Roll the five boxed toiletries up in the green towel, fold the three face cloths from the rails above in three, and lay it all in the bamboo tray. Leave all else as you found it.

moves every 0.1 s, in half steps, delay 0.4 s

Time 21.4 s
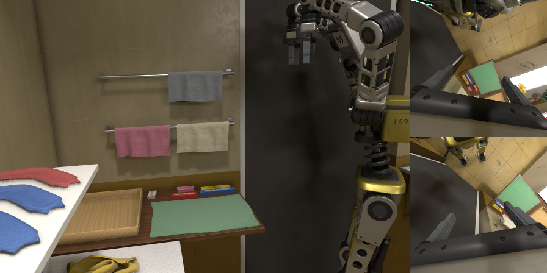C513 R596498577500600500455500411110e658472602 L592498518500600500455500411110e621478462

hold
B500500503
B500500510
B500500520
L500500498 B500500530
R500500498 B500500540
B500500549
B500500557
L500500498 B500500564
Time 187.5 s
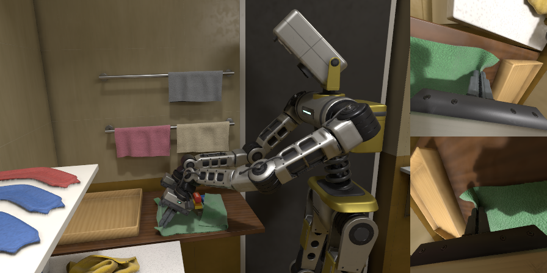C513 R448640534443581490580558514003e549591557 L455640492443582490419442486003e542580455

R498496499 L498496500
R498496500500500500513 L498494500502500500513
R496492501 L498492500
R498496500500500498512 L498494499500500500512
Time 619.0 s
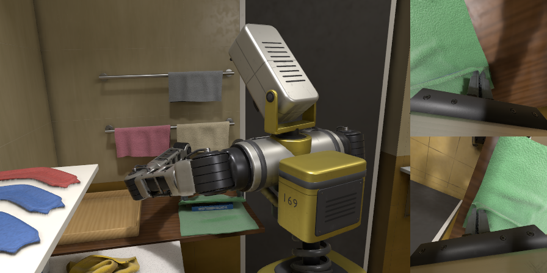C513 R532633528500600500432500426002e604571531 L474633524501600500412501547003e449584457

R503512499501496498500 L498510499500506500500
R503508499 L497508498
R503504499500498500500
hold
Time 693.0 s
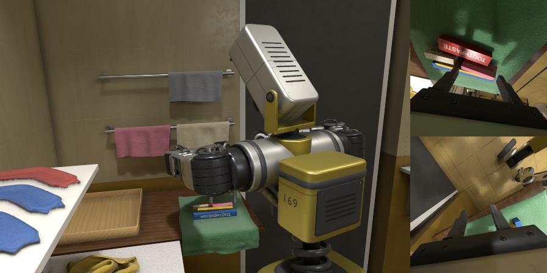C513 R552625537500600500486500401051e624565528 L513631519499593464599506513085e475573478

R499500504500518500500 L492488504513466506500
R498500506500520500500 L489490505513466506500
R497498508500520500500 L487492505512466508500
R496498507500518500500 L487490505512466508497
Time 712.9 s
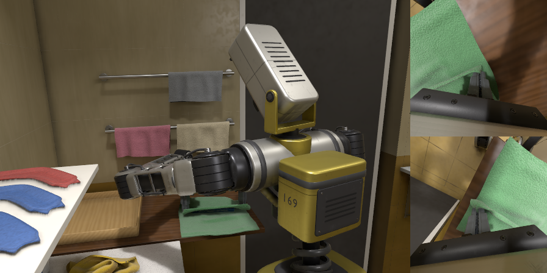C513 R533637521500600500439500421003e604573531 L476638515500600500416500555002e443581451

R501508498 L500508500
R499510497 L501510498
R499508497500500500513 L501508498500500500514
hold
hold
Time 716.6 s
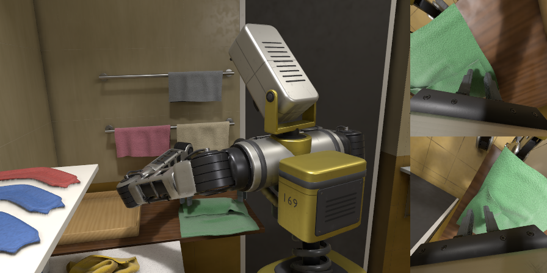C513 R533629519501600500447500415026e603569531 L477629513500600501422500563026e444586449

R499498456500470500503 L510498453500532500500
R501502460500470500500 L510502456498532499500
R500504461500470500500e481494499 L509504458498532499500
R500508461498470499500 L509508458500534500500
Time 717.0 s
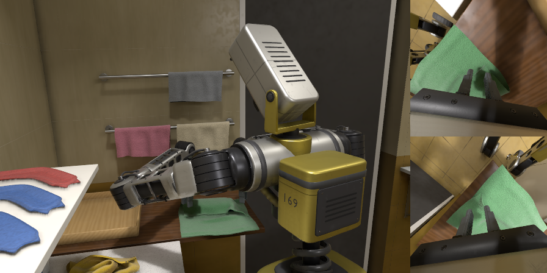C513 R533627512500600500464500407026e602568531 L478627505499600500437499577026e441585445

R500510461498470499500 L508512460499534502500
R500514464500470500500 L507516464497532501500
R499516470500472500500 L507516468498530499500
R498518477500480500500 L504518476500522500500
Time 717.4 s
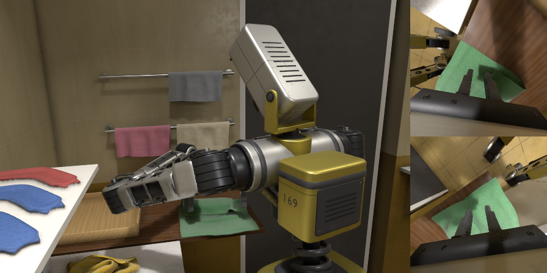C513 R533627503500600501486501401029e598568531 L480627495500600501457499590026e438585439

R500520483500488500500 L504520483500514500500
R501524488499494502500 L502522489
R500524493 L500522493500502500500
R502518497 L501520496
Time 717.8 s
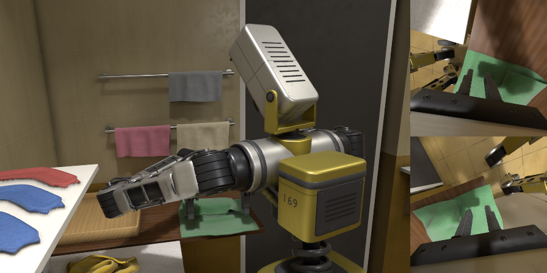C513 R532630495501600500508500400029e594569531 L482630488500600500480500598026e436586434

R501512498 L501514498
R500508500
L500502500
hold
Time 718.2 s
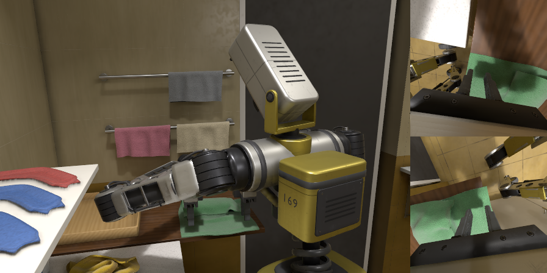C513 R532635492500600500514500401029e593573530 L482635485499600500487500599026e435587431

hold
hold
R494498506501500498497 L503500509
R487498513503500499495 L507500522503500499500
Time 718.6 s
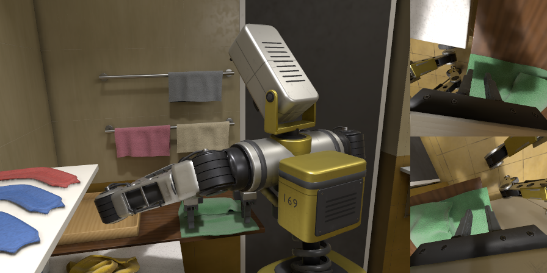C513 R532636492500600500514500401029e593573530 L482636484499600500487500599026e435588431

R481500521 L510500531504500501500
R479500524504500501500 L513498538504500501497
R475500526504500501500 L516498540504500501500
R474500528504500501497 L516500540
R475502526 L516504540503500499500
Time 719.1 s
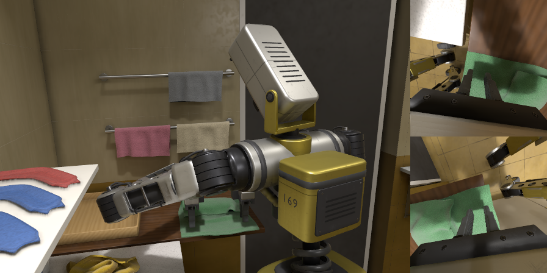C513 R530636495500600501514501401024e592573530 L484636488499600502487498599026e437588434

R476504525 L515504539
R478508521 L514506533
R483508518 L511506527
R488506514 L509506518
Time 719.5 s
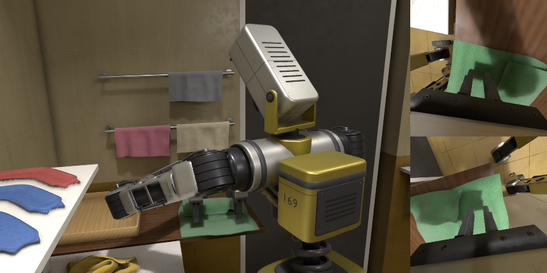C513 R525636500500600504514504401021e589572529 L487636497499600504487496599023e440590441

R492504509 L507506512
L503504507
R499502502
hold
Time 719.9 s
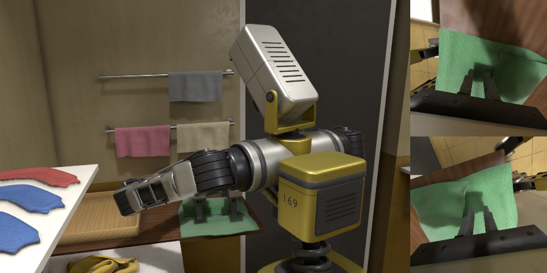C513 R521637504500600504514504401021e587573529 L490637503499600504487496599023e443590445

hold
hold
hold
hold
L499500497
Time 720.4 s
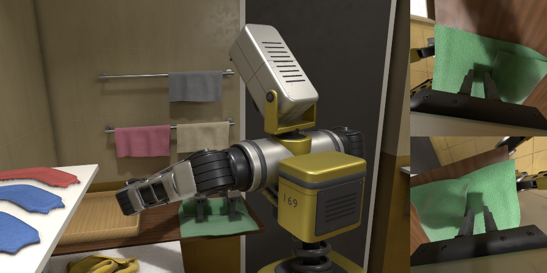C513 R520638505500600504514504401021e587573529 L490638504499600504487495599023e444591447

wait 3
R500502500 L500502500
R500506500 L500506500
R500510500 L501510503
R500512500 L501512503
R500512500502500501500 L501512503
R500510500 L500510500
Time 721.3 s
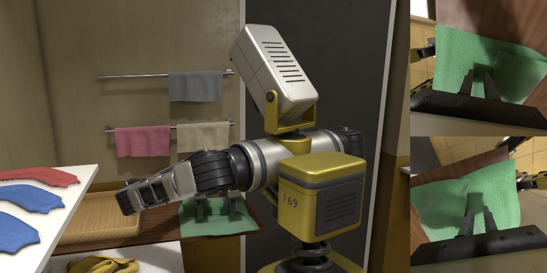C513 R520638505500600504514504401021e587574529 L490638503499600504487495599023e444591446

R500508500 L500508500
R500506500 L500506500
hold
hold
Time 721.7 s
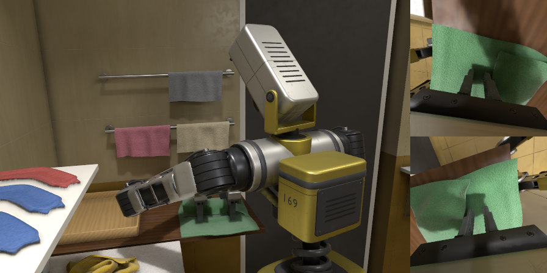C513 R520640505500600504514504401021e587575529 L490641504499600504487496599023e445592446

hold
R500502500 L499502502
R500504500
R500504500 L500504500
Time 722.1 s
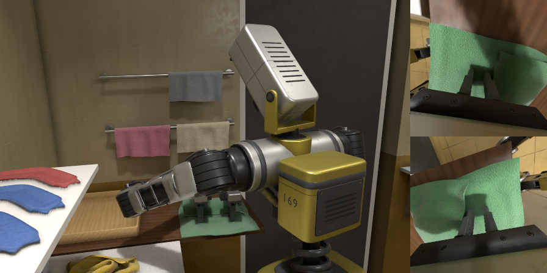C513 R520642505500600505514505401021e587575529 L490642504499600504487496599023e445592446

R500504500 L500506500
L500506500
R500506500 L500506500
hold
hold
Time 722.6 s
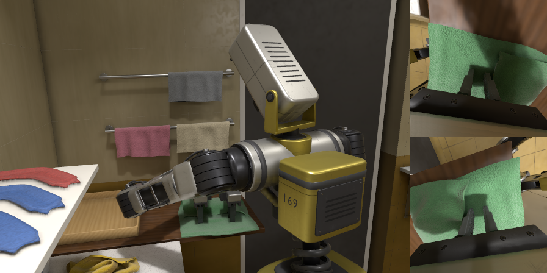C513 R520642505500600505514505401021e587575528 L490642504499600504487495599023e445592446

R500504500
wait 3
R498504503500500500505 L501506503500498500505
R498504506500500500511 L499506504500498500509
R500504507 L499506504
R500504507500500500505 L499506504500500500504
R499504509 L499506504
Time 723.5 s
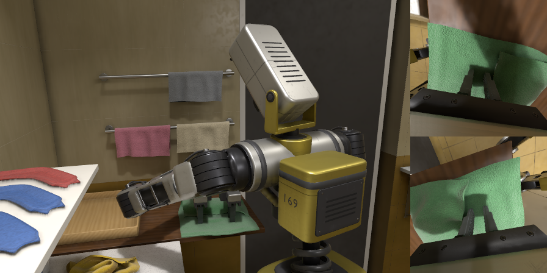C513 R520642505500600505514505401021e587576528 L490642504499600504486496599028e445592446

R499504509500502500505 L499506504500500500503
R499504509 L498506506
R499504509500500500506 L498506506501500498504
R500504510 L498506506
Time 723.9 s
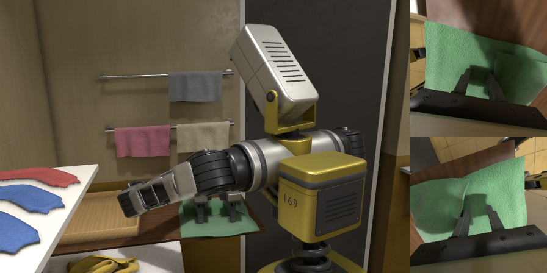C513 R520642506499600504514504401037e587575529 L490642505499600504486496599037e445592447

R502504508503500499505 L498506506502500501504
R502504508 L498506506
R500504507501500498505 L498506506502500501503
R500504510 L498506506
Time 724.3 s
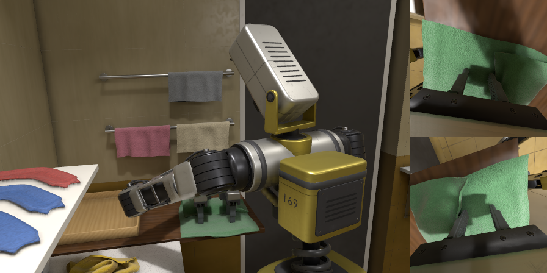C513 R520642508499600504514504401049e588575529 L490642506500600504486496599044e446592447

R499504509500500500505 L498506506500500500504
R500504510 L498506506
R500504510502500501506 L498506506503500499504
R500504510 L498506506503500499500
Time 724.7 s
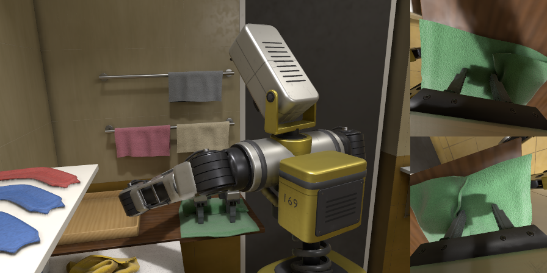C513 R520642509500600504514504401059e587575529 L490642507499600504486496599052e446592448

R499504509503500499497 L498506506502500501497
hold
hold
hold
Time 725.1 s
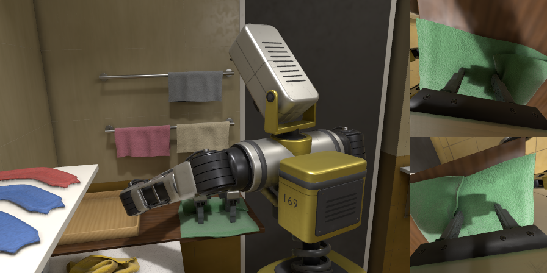C513 R520642510499600504514504401070e588575529 L490642508500600504486496599060e446592449

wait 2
R501504506500500500506 L498506503501500498505
R500504507500500500510 L497506505501500498509
R500504507 L498506503
R499504504503502499503 L498506503502500501503
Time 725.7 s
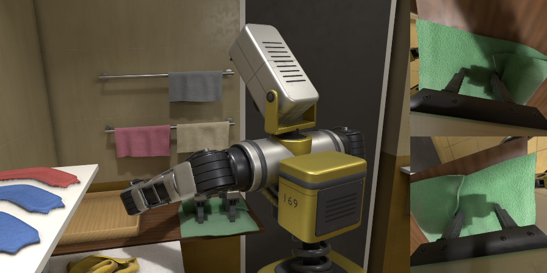C513 R519642511499600504514504401068e588575529 L490642508499600504487496599058e447592449

R500504507 L498506506
R500504507503500499504 L499506504502500501504
R499504509 L498506506
R500504507500500500504 L498506503500500500503
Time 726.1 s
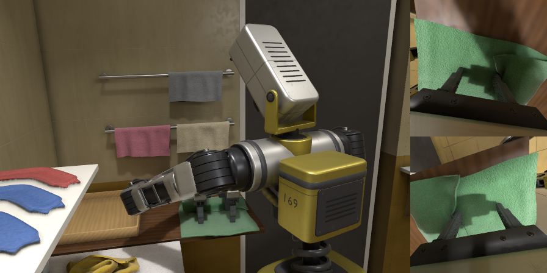C513 R519642511499600504514504401080e588575529 L490642509500600504487496599069e447592449

R500504507 L498506506
R500504507502500501503 L498506506502500501504
R500504507503500499500
R500504507 L498506503
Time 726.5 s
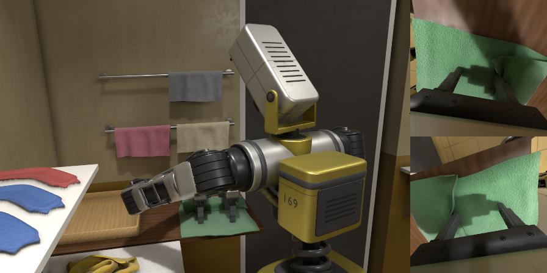C513 R519642512499600504514504401088e588575529 L489642510499600504487496599076e447592450

hold
hold
hold
R499504504500500500503 L498506506500500500505
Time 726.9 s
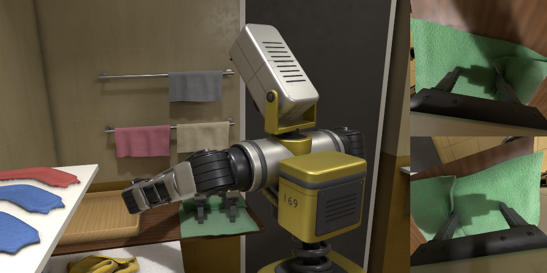C513 R519642513499600504514504401091e588575529 L489642510499600504487496599080e447592450

R498504506500500500506 L497506508500500500509
L498506506
R499504504503500499503 L498506506503500499506
R501504506 L498506506
R501504506 L498506506
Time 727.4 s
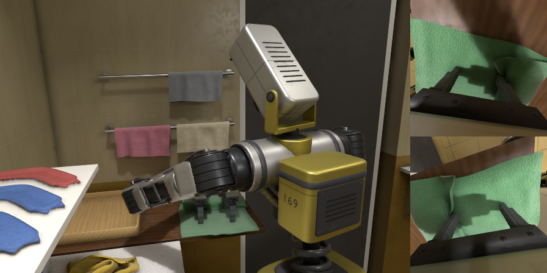C513 R519642513499600504514504401093e588575529 L489642511499600504487496599084e448592451

hold
hold
hold
hold
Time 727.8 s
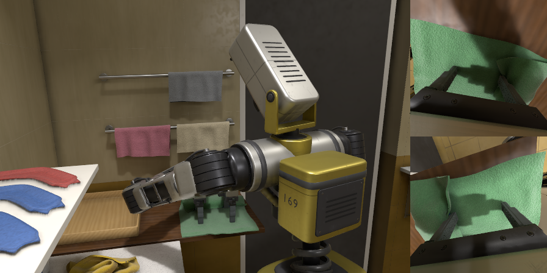C513 R519642514499600504514504401099e588575529 L489642512500600505487495599092e448592451

hold
R501504503500500500496 L499506502500500500497
R502502501500500500490 L500504500500500500490
R502496497500502500490 L501498496
R503490492502500501490 L501490491500498500490
R504480483502500501490 L500480483500498500490
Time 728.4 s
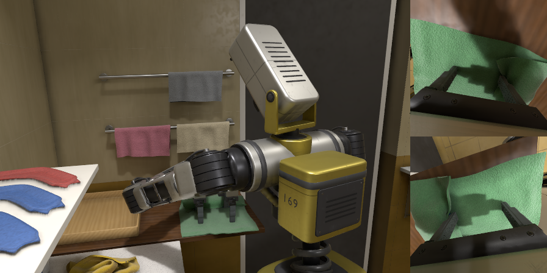C513 R519642514499600504514504401099e588575529 L489642512500600505487495599092e448592451

R507474478501500498484 L498472477500500500488
R511480473 L499478473
R513490470498500499489 L498488467500500500489
R517496468497500501500 L495496461497500501500
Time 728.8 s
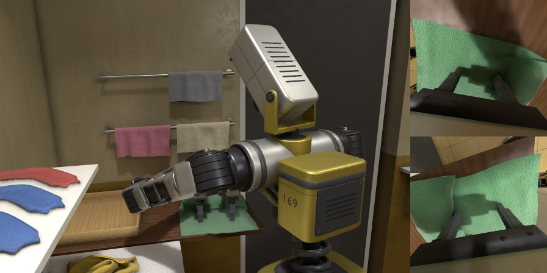C513 R519640513499600504514505401075e589574529 L489641511500600504486496599072e447591450

R520500463496500499488 L490500457496500499490
R527502460496500499500 L486502452496500499500
R531502458496500499492e513500502 L484502448496500499492
R530500460 L484500448
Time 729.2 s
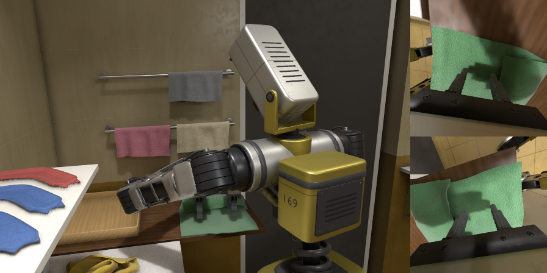C513 R521637508500600505514505401052e589573529 L489637506500600504486496599049e444590447

R526500465498502499496 L484500453497500501497
R523500472 L485502461
R516500480498500499500 L489500473498500499500
R510500490 L495500487498500499500
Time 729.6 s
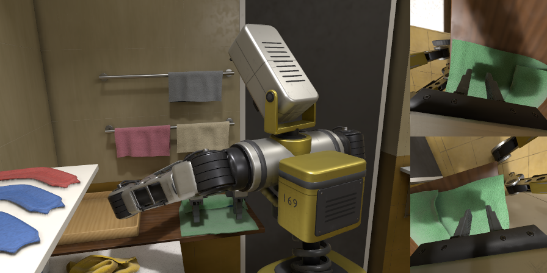C513 R527637500500600502514502401032e592574530 L486637496500600502486498599031e440590440

hold
hold
hold
R501504498 L499502497
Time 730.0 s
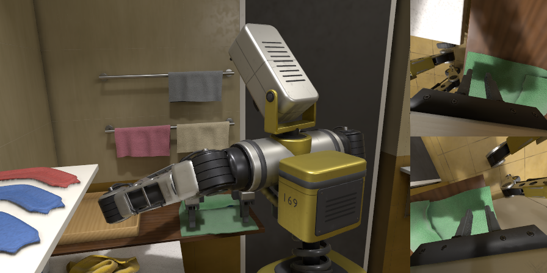C513 R532637493500600501513501401028e593574530 L483637487500600500486500599028e436589432

R502508497 L498506496
R503512495 L498512496
R502514497497498501500 L498514496
R502516497 L498516496
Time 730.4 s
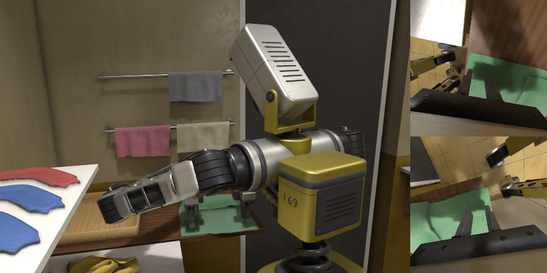C513 R532637493500600501513500401028e593574530 L483637487500600500486500599028e436589432

R501516498 L499514497
R500512500 L499512497
R500508500 L500508500
L500504500
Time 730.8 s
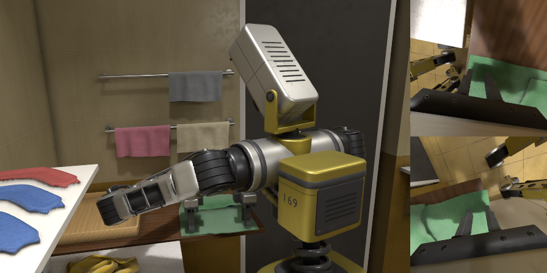C513 R533639492500600499514499401028e594576530 L483639486500600500486500599028e436589431

hold
hold
R500502500 L500502500
hold
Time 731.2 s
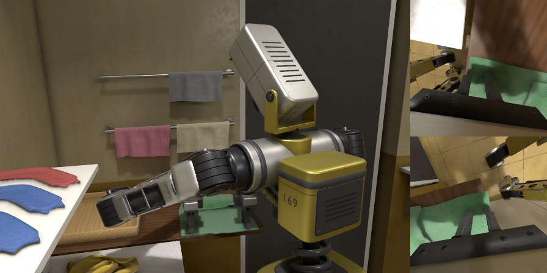C513 R533642492500600499514499401028e594577529 L482641485500600500486500599028e437590430

R500504500 L500502500
L500502500
R500504500 L500504500
hold
hold
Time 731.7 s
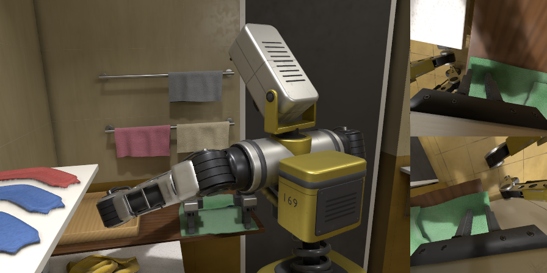C513 R533642492500600499514499401028e594578529 L482642485500600500486500599028e437590430

R500504500 L500502500
R500504500500500500494 L500504500500500500494
R499504502 L499504502
R499504502500500500495 L501502503500500500490
R499504504 L499504504
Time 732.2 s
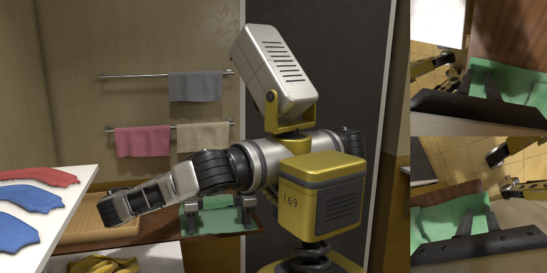C513 R533642492500600499514499401028e594578529 L482642485500600500486500599028e437591430

R499506504500500500495 L499504504500500500496
R499504504
R501504503500500500496 L498504503500500500496
R499504504
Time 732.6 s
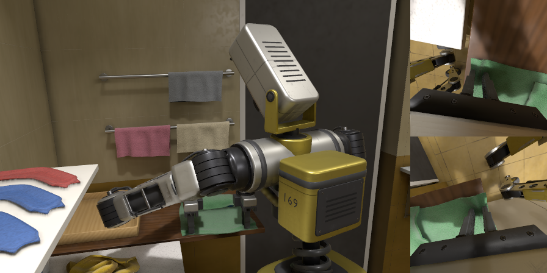C513 R533642492500600500514500401018e594578529 L483642486500600500486500599017e437591430

R499504504500500500497 L498504503500500500497
R499506504 L499506504
R499506504 L498506506
R500504507
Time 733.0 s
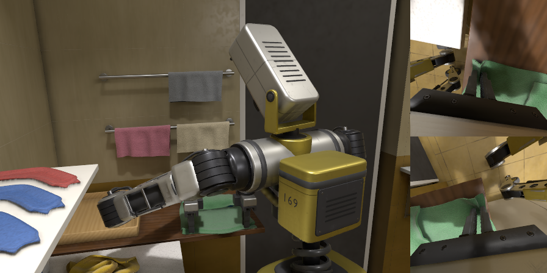C513 R533642493500600500514500401010e594578529 L483642486500600500486500599009e437591431

L498504503
R499506504
hold
hold
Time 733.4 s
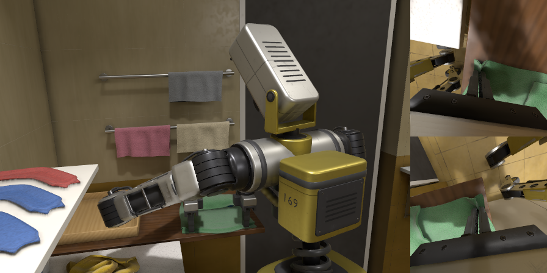C513 R532642493500600499514499401005e595578529 L482642487500600500486500599004e437591431

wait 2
R501504503 L499504502
R501502503 L499500502
R501498503 L499496502
R501494503501502498500 L501492503
R501488503 L501488503
R499484502 L501484503
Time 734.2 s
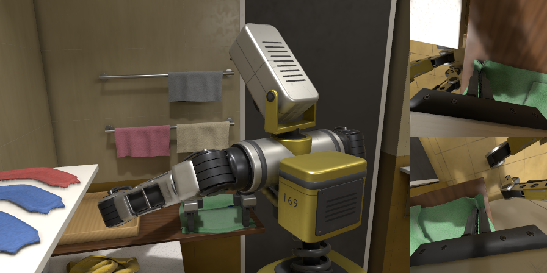C513 R532642493500600499514499401005e595578529 L482642487500600500486500599004e437591431

R498482506 L499482504
R499480509 L499480509
R498478513 L498478513
R499476516 L497476515
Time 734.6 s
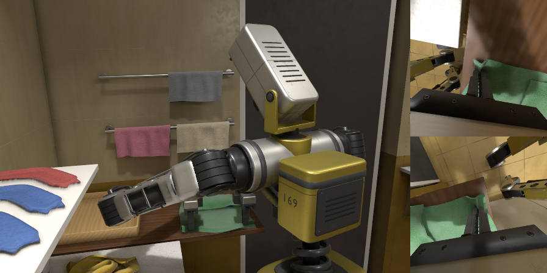C513 R532640494500600500513500401004e594577529 L482640487500600500486500599004e437590432

R497476519 L498474518
R497474519 L498474518
R497474522 L497474522
R496472527 L498472525
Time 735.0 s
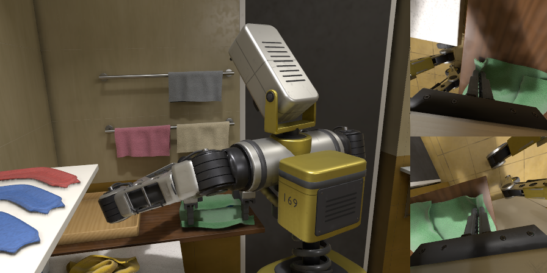C513 R532635497500600500513500401004e595574530 L482635490500600500486500599004e437588434

R497472529 L496472527
R497474529 L497474529
R496476531 L496476531
R495478533 L496478531e503478524
